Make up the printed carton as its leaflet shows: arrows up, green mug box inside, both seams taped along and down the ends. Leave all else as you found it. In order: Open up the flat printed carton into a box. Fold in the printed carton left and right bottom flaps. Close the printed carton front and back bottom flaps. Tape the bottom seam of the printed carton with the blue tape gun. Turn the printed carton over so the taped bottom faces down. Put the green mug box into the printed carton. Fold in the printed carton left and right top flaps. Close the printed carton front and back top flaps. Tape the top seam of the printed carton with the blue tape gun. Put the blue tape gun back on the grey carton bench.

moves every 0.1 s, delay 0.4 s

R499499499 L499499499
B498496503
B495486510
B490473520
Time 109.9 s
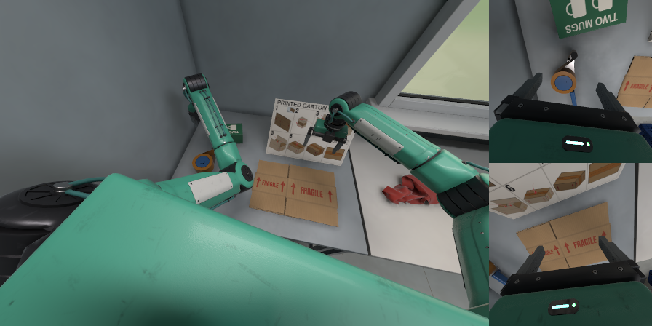C556 R578636365499600500594501466110e627582285 L455637394500600500594500465110e491619317

B486462528
B483453535
B481447539
B480444541
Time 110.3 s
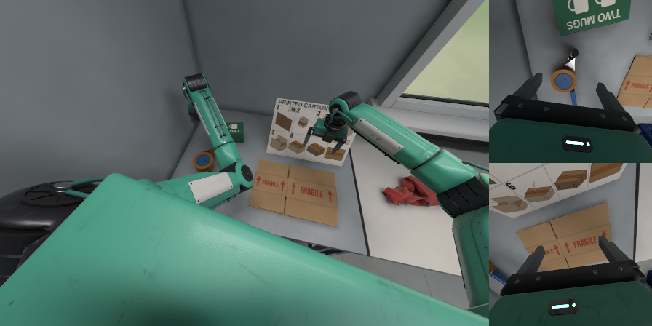C556 R579637365500600500594500466110e628582284 L455638394500600500594500465110e493619316

B481446540
B483451536
B485460530
B489470522
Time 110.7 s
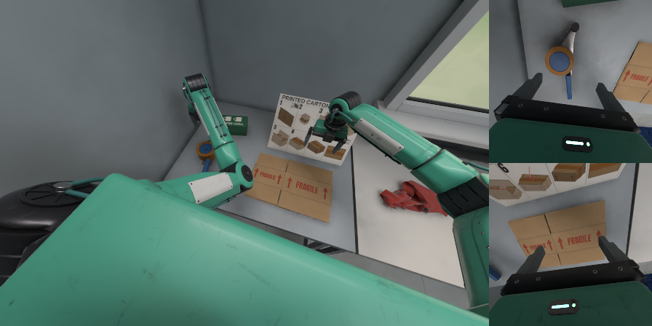C556 R578636365499600500594501466110e626582285 L455637394500600500594500465110e491619319

B494483512
hold
hold
R498499500
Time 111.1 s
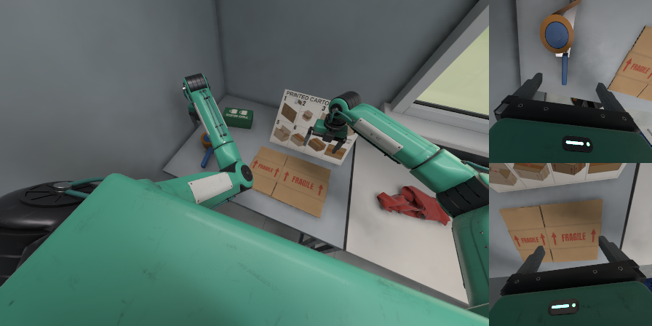C556 R578637366499600500594501466110e625582286 L454637395500600500594500465110e490619319

hold
hold
hold
hold
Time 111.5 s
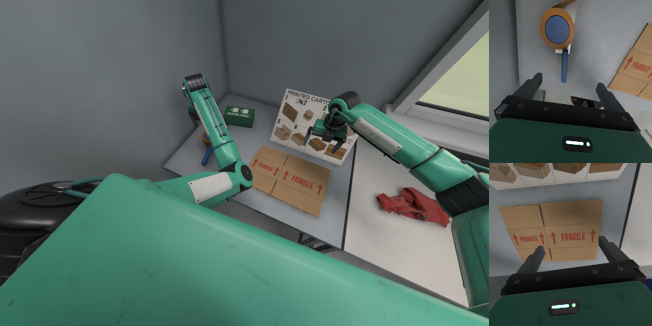C556 R578637365500600500594500466110e627582285 L454637395500600500594500465110e491619317

L499500500
hold
hold
hold
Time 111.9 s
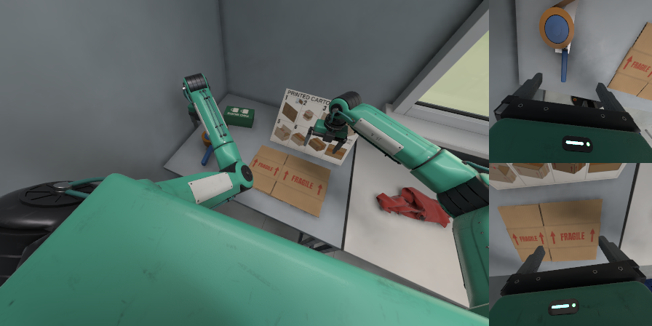C556 R578636365499600500594501466110e627582285 L455637395500600500594500465110e491619317

R497500498500500501500
R493501498500500504500
R488502498501500507500e500501500
R483503498501500510500e501500499
R478503498501501513500e500503499
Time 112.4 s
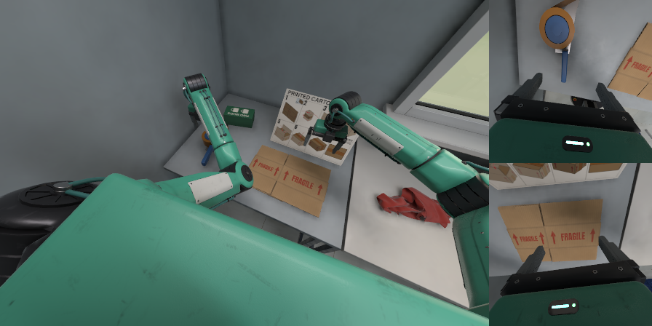C556 R578636365499600500594501466110e627582285 L455637395500600500594500465110e491619317

R473503497501501515500e500505497
R470501497501502518500e501505496
R466499497501504521500e502505495
R464496498501505523500e502507494
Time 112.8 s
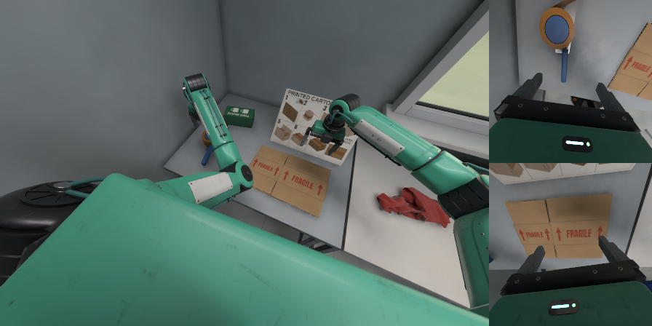C556 R574638365489599500593510466110e628583284 L455637394500600500594500465110e491619317

R463491500501507525500e503507493
R464486502501510527500e504507492
R466482504500512529500e504508491
R470478508499515530500e503509491
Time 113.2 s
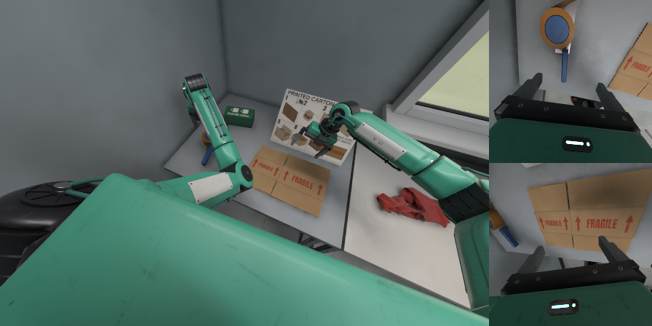C556 R560639364463593502586535463110e629585282 L455637395500600500594500465110e491619317

R477474512498519530500e504509490
R486473517497522530500e504509489
R496475521495524529500e503510489
R506479524493527528500e503510489
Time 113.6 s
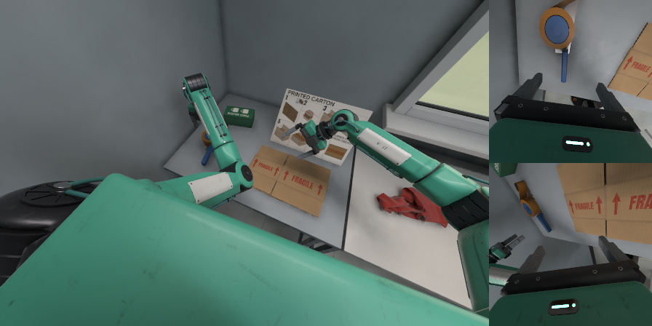C556 R545633364430571510559565452110e631587278 L455637395500600500594500465110e491619317

R517486527490530527500e504510488
R528495528487532525500e503511487
R537505526485533523500e503510487
R544518521482534521500e503509487
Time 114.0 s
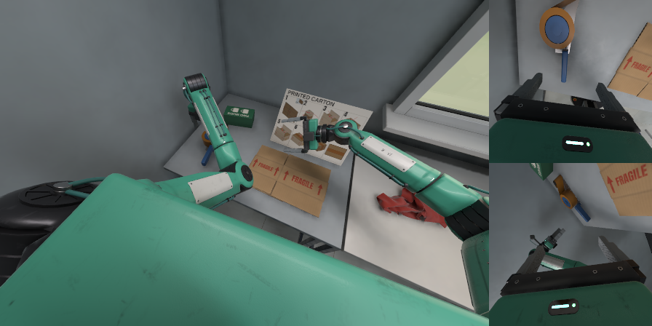C556 R538624371413540530515577438110e633590274 L455637395500600500594500465110e491619317

R548531514478534518500
R550543504475533515500e503509487
R550551494473532513500e503509487
R548557483471531512500e503507488
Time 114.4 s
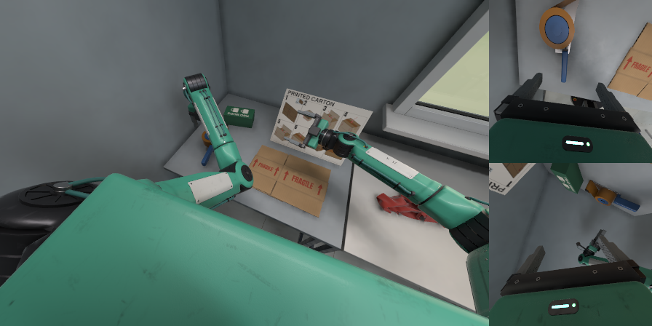C556 R550620385428516568450555434110e636594268 L455637395500600500594500465110e491619317

R543551477471528511500e504503490
R537537475473525511500e504499493
R530523475475523511500e505495496
R523516473475520511500e505494497
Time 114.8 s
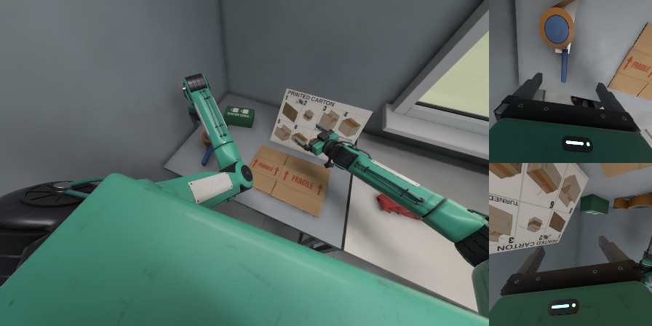C556 R572638388463533587412517456110e638597261 L455637395500600500594500465110e491619317

R517513470476517511500e505494497
R510510467477514510500e504494497
R505507466478511510500e503495498
R501504466479509509500e503496498
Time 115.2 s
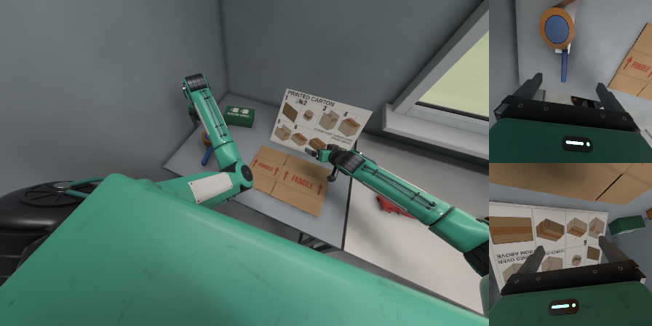C556 R587655379485560578401492488110e640597257 L455637395500600500594500465110e491619317

R497501468480507509500
R495499470482506508500
R495496473484504507500
R494495476487503506500
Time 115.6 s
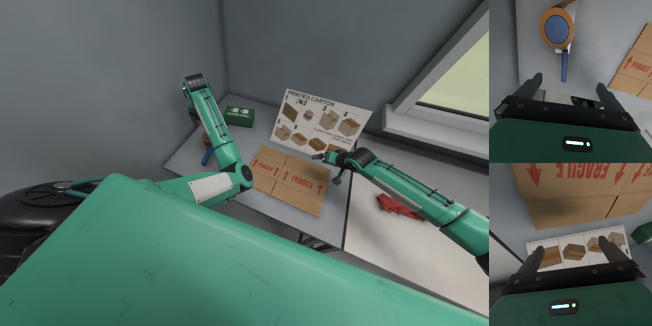C556 R594662364490585551405476521110e643595254 L455637395500600500594500465110e491619317

R494495479489502506500
R495495483491501505500
R496495488493500503500
R497497492496500502500
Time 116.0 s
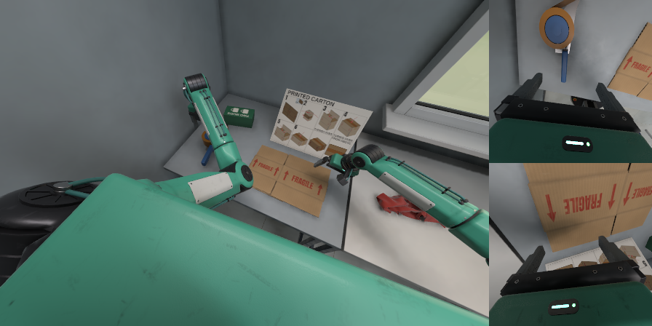C556 R593662350482595527411473537110e644593253 L455637395500600500594500465110e491619317

R498498496498500501500
hold
hold
hold
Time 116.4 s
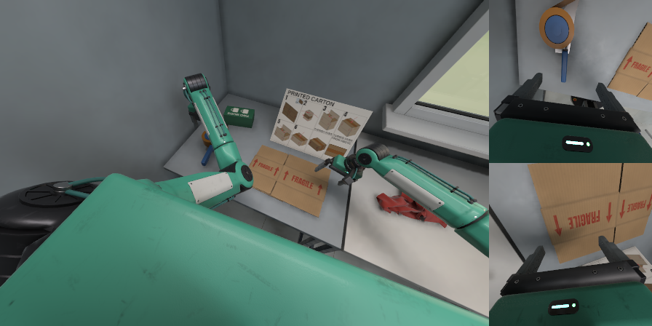C556 R592660342476596514414472542110e645591252 L455637395500600500594500465110e491619317

hold
hold
R498498499
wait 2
R499499499
hold
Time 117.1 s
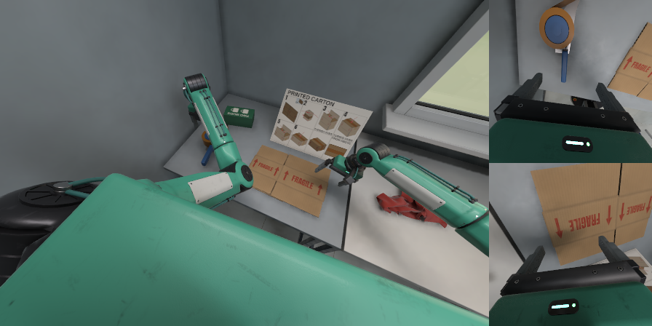C556 R591660342475596512414472543110e645591252 L455637395500600500594500465110e491619317

L499499499500500500460
L501500499501498499500
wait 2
L499499499
hold
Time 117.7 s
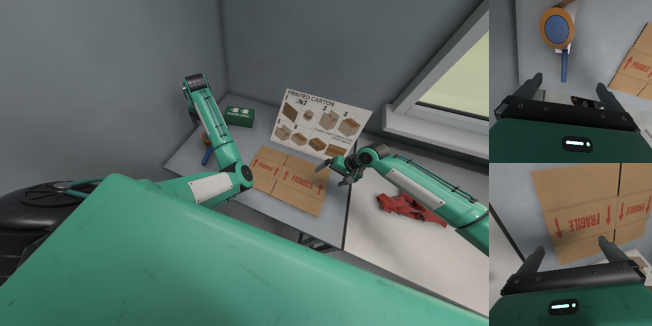C556 R591660341475596512414472543110e646591252 L455637395500600500594500465106e491619317

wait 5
L498499499
L498499498
hold
L499499499
hold
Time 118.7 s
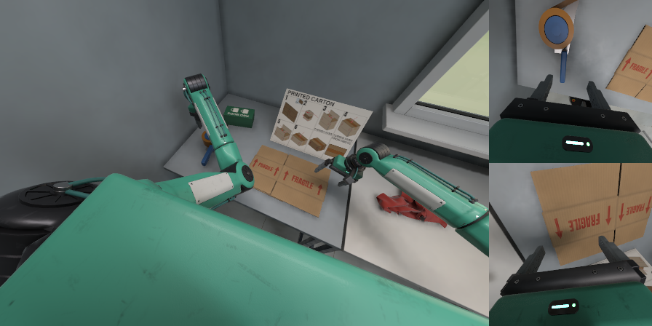C556 R591660341475596512414472543110e646591252 L455637395501600501594500467070e492619317

hold
L499499501501501500500
L501497505502504500500
L504494510504508500500e492503503
L508491516507512500500e487507503
L511490520509517501500e484508504
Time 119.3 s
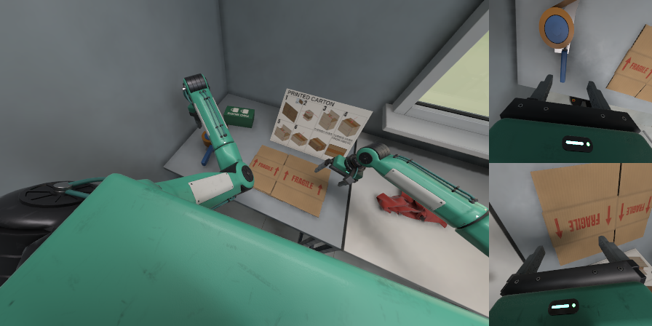C556 R591660341475596512414472543110e646591252 L455637394501600501594500467070e492619316

L517489523509521501500e481509504
L523489523510525502500e477509505
L529491522510529503500e474511504
L536496517509533503500e472511504
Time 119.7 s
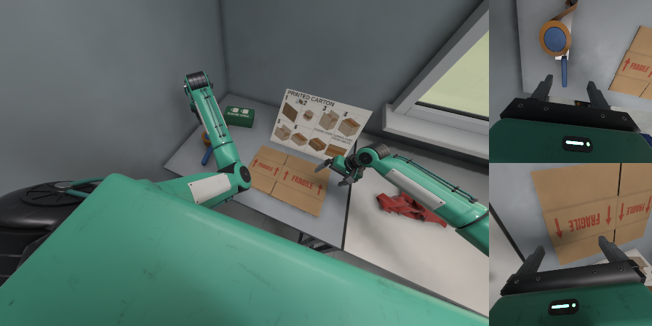C556 R591660341475596512414472543110e645591252 L457635399501600507590503456070e489620317

L542502511508536503500e469512503
L545507506506535503500e468510504
L545508502505531503500e467506507
L543509498504526504500e468502508
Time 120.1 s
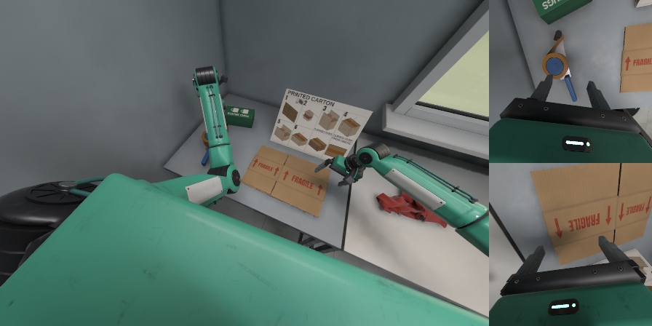C556 R591660341475596512414472543110e646591252 L468630409502598521567514427070e479625319

L540515492502523504500e469500509
L535524485500522504500e469500508
L529531479497521504500e469499507
L522537475495519504500e470498507
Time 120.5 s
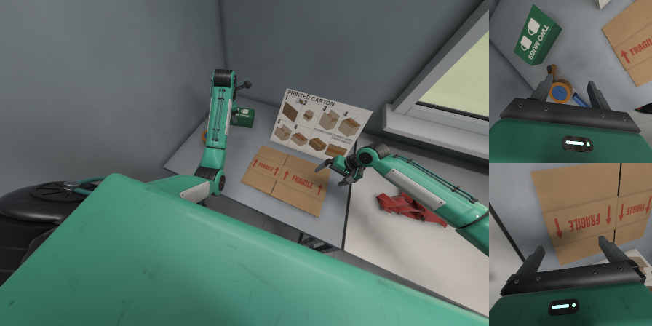C556 R591659341475596512414472543110e646591252 L487633413508596527521525406070e465629320

L514541472493516504500e472497506
L506543470492514504500e474497505
L500541470492512504500e476496504
L496537472492509504500e480496504
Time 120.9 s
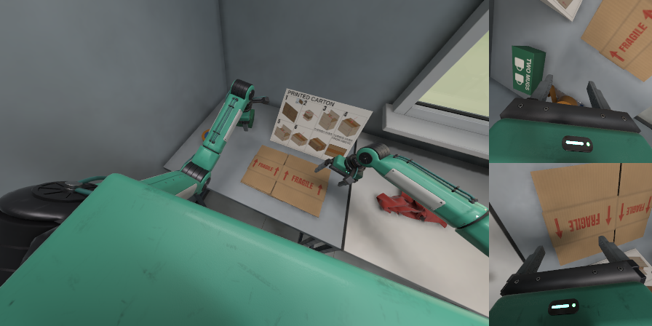C556 R591660341475596512414472543110e645591251 L502641409509596525490526404070e451629323

L493532475492507504500e484496503
L492525479493506503500e488497503
L493518484495504502500e492498502
L495511491497502501500e496498501
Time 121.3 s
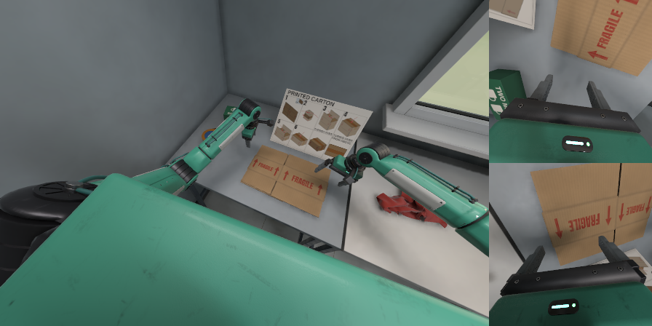C556 R591660341475596512414472543110e646591251 L507662395505599511464512407070e439628325

L497504496
L499500498
hold
hold
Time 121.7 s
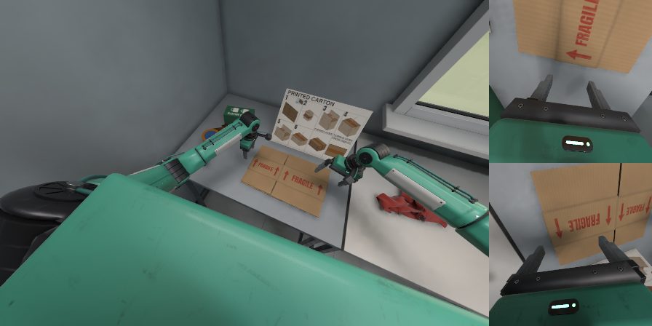C556 R591659341475596512414472543110e646591252 L504674386500600501456501410070e433627325

R498511498 L500506498
R497525498 L501513497
R496533498 L501518497
R496537498 L501521497
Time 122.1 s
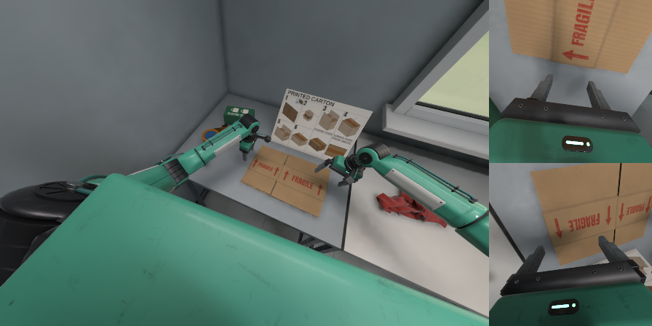C556 R591660341475596512414472543110e646591252 L504676385500600500455500411070e432627325

R497539497 L501522497
R497536498500501500500 L500520498
R498527498 L500515499
R499517498 L499509499
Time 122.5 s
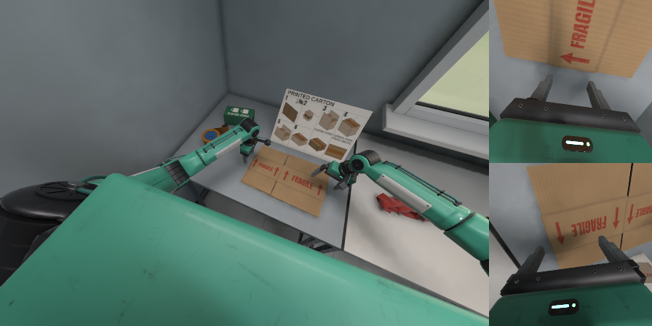C556 R590671341475596512414472543110e643595252 L504682385500600500455500411070e433628324

R499508500 L499508499
hold
hold
hold
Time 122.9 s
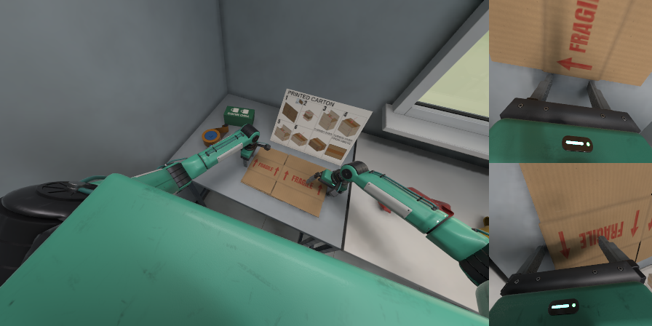C556 R589685341475596512414472544109e639602253 L505689385500600500455500411070e435630323

R494502502 L503504498
R488499505 L506500496
R482498509 L507499495
R479498509
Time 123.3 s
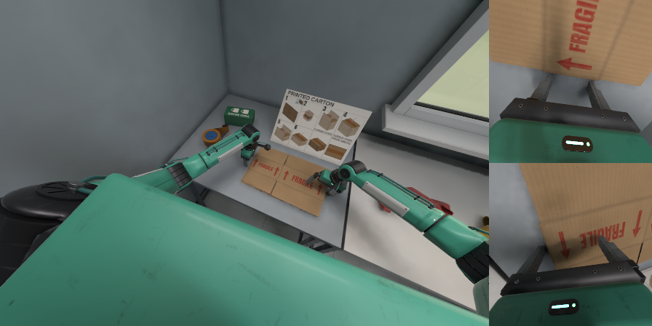C556 R590685342477597511414475544109e639603255 L505689385500600500455500411070e436630324

R477498509
R475497510
R478497509
hold
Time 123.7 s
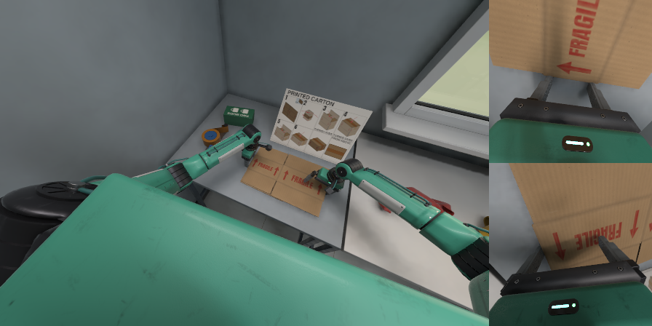C556 R587685342478597510414476545110e637603256 L506689384499600500455500411070e435630323

hold
R479494508 L513499492499500497500
R477491509
R476488509
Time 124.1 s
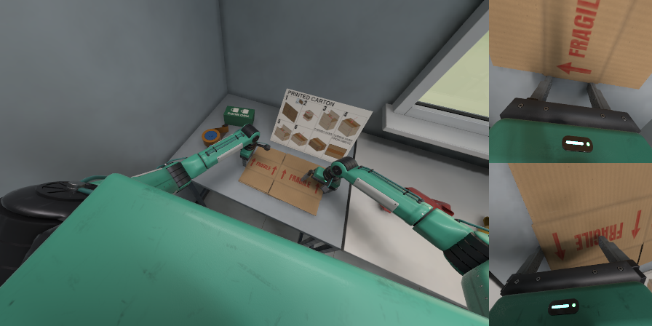C556 R584686344480598509413478545110e635604259 L503689385497600501455500411070e434629323

R477485508 L515499491498501496500
R478480508
R478477508 L517500491498500496500
R476473509505500508500 L517500491498500495500
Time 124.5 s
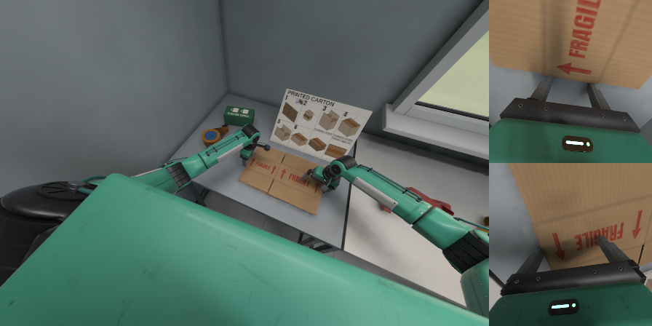C556 R583684344481598509413479545110e635604259 L502689385495600502456500410070e434629323

R474470510505500509500 L517500491497500494500
R472468511505499509500 L517500491496500492500
R471468512506499510500 L517499491495500489500
R471469512505500509500 L512499493493500486500
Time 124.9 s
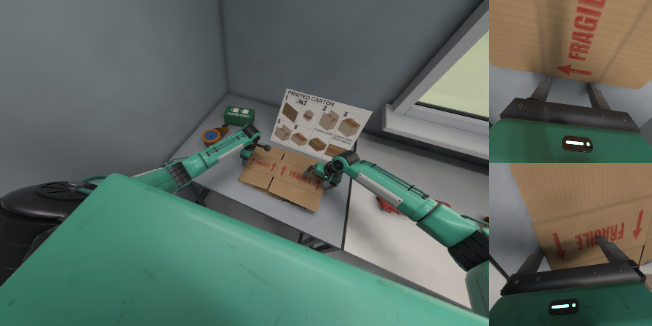C556 R582676345481598509413479545110e636601260 L503689386493600503456500410070e435629324

R472470512504500507500 L509498494492500484500
R469471514503500505500 L507497496491500482500
R467474516 L504497497490500480500
R465478516 L501497498491500481500
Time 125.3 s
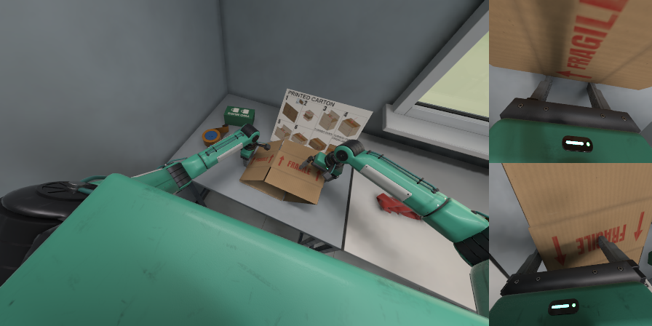C556 R576664348476596512414473543110e638598262 L505689385500600500455500411070e435630323

R466483516500500501500 L500497498492500483500
R469492515 L501498499493500486500
R471500513500500500500e480500523 L499497499495500489500
R473506512498500495500 L491492502497500494500
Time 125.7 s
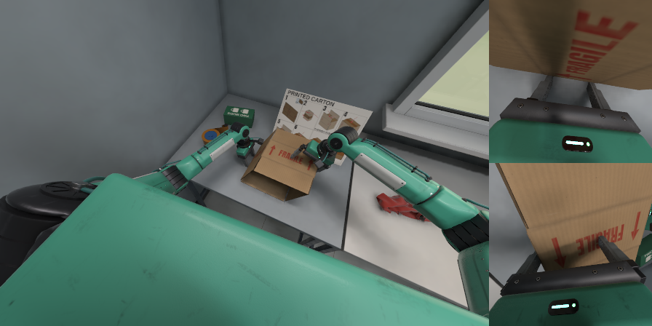C556 R563651354470594515416467542110e634596269 L507688383525596487455500411070e431631320

R474508512495500490500 L480486504
R473505512493500487500 L468479503
R473503512493500485500 L458476498
R474505512493500485500 L452474490
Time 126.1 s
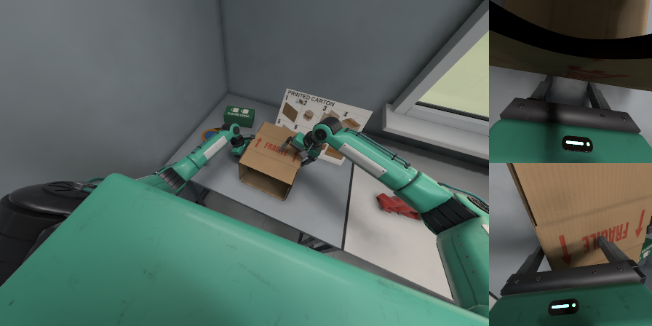C556 R550647360469594515416466542110e626596279 L507688383545587478455500411070e429632318

R475507512493500487500 L451476481499500500480
R477511511495500491500 L459485476496497501500
R480513510 L470495475492494503500
R486512507500500499500 L475499476490490505500
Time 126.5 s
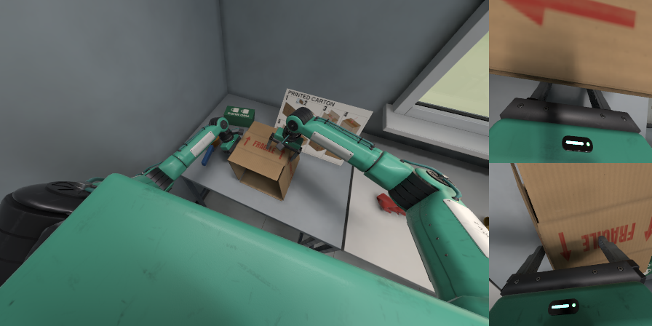C556 R537649367489599506411488545110e610592294 L491678383546586477455500411070e419631317

R491509505 L476498477488486506500
R494506502 L477497478486482507500
R495505501 L479495479485478508500
R496504501 L483492480485477509500e491502485
